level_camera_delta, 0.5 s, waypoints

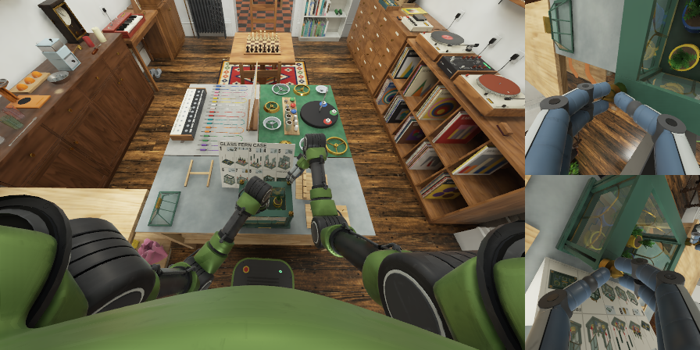R 144 763 422, -49 79 -38, -61 -62 -49, 7, tips 0 -11 144, 12 11 146, -12 14 146. L -98 761 261, -62 78 0, 78 62 0, 4, tips 0 11 144, 12 -11 145, -12 -11 147. Base. Camera 986, 0 86 51, 100 0 0

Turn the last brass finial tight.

R500502488499637499493t500503499i500497499m500495499 L492501491498647499496t500495498i500503499m500508497 B500500500
